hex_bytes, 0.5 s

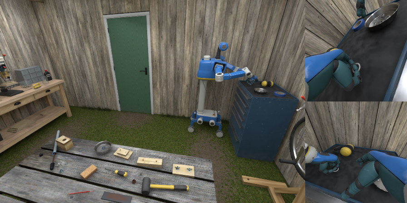R 1286 636 1880, 20 77 61, 95 0 -31, 96, tips 15 -12 123, 21 106 124, 4 106 125. L 1370 738 2003, -1 100 -1, -77 0 64, 0, tips 17 -37 106, 19 -52 107, 7 -45 64. Base. Camera 981, -2 43 90, 100 4 0

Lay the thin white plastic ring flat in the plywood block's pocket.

8008008008008008000008008008008008008008008008004369766237FCA7382CFFF800800800800800800800800800800800800
